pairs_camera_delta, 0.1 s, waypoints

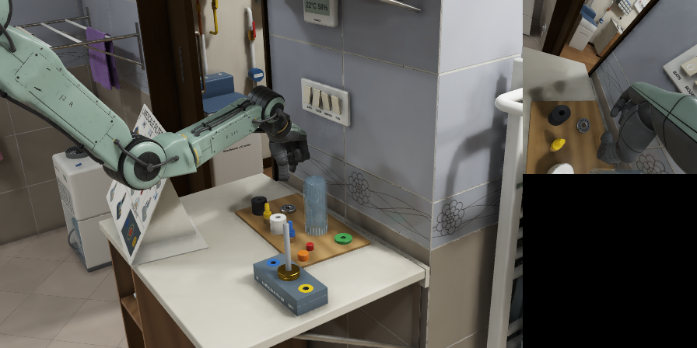R 75 3 1588, 21 91 37, 30 -42 86, 22, tips 21 28 130, 22 85 136, 8 53 87, -13 48 78. Base. Camera 753, -7 -92 -39

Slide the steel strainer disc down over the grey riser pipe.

position x=+3 y=+38 z=+38 rotation rx=-1.6 ry=-6.8 rz=-4.2 grip=-4 thumb thumb_x=+0 thumb_y=-4 thumb_z=-1 index index_x=+1 index_y=+1 index_z=-6 middle middle_x=+0 middle_y=-1 middle_z=-1 ring ring_x=+0 ring_y=+0 ring_z=-2 | base forward=+1 left=+0 turn_left=+0.0
